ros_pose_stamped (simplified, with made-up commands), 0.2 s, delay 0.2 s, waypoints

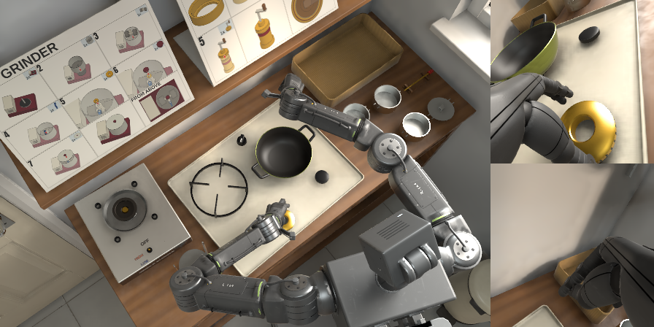R 731 39 272, 36 18 -92, 74 -65 17, 0, tips 8 45 99, 16 34 102, 5 37 56, -8 34 50, -17 34 45. L 374 133 32, -9 -17 -98, -87 49 0, 81, tips 12 10 103, 20 -89 104, 5 -89 106, -9 -34 55, -18 -32 50. Base. Camera -36 372 1629, 37 -10 -92, -28 -96 -1
right_pose: {position: {x: 0.7307, y: 0.0391, z: 0.2718}, orientation: {x: -0.884, y: -0.420, z: -0.206, w: 0.003}}
right_gripper: {position: 0.0000}
right_thumb: {thumb_x: 0.0083, thumb_y: 0.0445, thumb_z: 0.0995}
right_index: {index_x: 0.0160, index_y: 0.0337, index_z: 0.1022}
right_middle: {middle_x: 0.0052, middle_y: 0.0373, middle_z: 0.0562}
right_ring: {ring_x: -0.0082, ring_y: 0.0343, ring_z: 0.0500}
right_little: {little_x: -0.0175, little_y: 0.0338, little_z: 0.0452}
left_pose: {position: {x: 0.3744, y: 0.1325, z: 0.0316}, orientation: {x: 0.505, y: -0.858, z: 0.049, w: 0.084}}
left_gripper: {position: 0.0806}
left_thumb: {thumb_x: 0.0125, thumb_y: 0.0104, thumb_z: 0.1031}
left_index: {index_x: 0.0201, index_y: -0.0894, index_z: 0.1042}
left_middle: {middle_x: 0.0049, middle_y: -0.0894, middle_z: 0.1055}
left_ring: {ring_x: -0.0086, ring_y: -0.0342, ring_z: 0.0549}
left_little: {little_x: -0.0182, little_y: -0.0324, little_z: 0.0496}
base: {forward: 0.0000, left: 0.0000, turn_left: 0.000}

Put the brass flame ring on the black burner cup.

right_pose: {position: {x: 0.7310, y: 0.0386, z: 0.2718}, orientation: {x: -0.883, y: -0.420, z: -0.210, w: 0.004}}
right_thumb: {thumb_x: 0.0154, thumb_y: 0.0493, thumb_z: 0.0977}
right_index: {index_x: 0.0158, index_y: 0.0362, index_z: 0.1026}
right_middle: {middle_x: 0.0052, middle_y: 0.0366, middle_z: 0.0571}
right_ring: {ring_x: -0.0083, ring_y: 0.0351, ring_z: 0.0500}
right_little: {little_x: -0.0176, little_y: 0.0338, little_z: 0.0457}
left_pose: {position: {x: 0.3731, y: 0.1307, z: 0.0180}, orientation: {x: 0.510, y: -0.855, z: 0.045, w: 0.081}}
left_thumb: {thumb_x: 0.0125, thumb_y: 0.0105, thumb_z: 0.1031}
left_middle: {middle_x: 0.0049, middle_y: -0.0892, middle_z: 0.1055}
left_ring: {ring_x: -0.0086, ring_y: -0.0342, ring_z: 0.0547}
left_little: {little_x: -0.0180, little_y: -0.0324, little_z: 0.0496}
base: {forward: 0.0000, left: 0.0003, turn_left: 0.000}
